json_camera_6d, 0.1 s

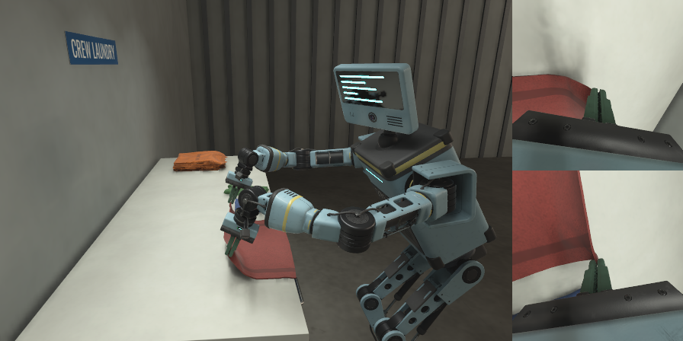R -111 134 1536, -36 92 15, -92 -34 -17, 3. L -86 264 1126, -37 86 35, -92 -40 1, 3. Base. Camera 1489, -2 -96 -29
{"right": {"position": [-0.111, 0.134, 1.536], "rotation": [0.107, 0.198, -0.974, -0.925, -0.340, -0.171], "gripper": 0.003}, "left": {"position": [-0.086, 0.264, 1.126], "rotation": [-0.150, 0.319, -0.936, -0.918, -0.395, 0.012], "gripper": 0.003}, "base": [0.000, 0.000, 0.000]}

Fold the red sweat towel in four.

{"right": {"position": [-0.092, 0.122, 1.534], "rotation": [0.107, 0.196, -0.975, -0.926, -0.337, -0.170], "gripper": 0.005}, "left": {"position": [-0.068, 0.252, 1.123], "rotation": [-0.151, 0.321, -0.935, -0.919, -0.394, 0.013], "gripper": 0.000}, "base": [0.000, 0.000, 0.000]}
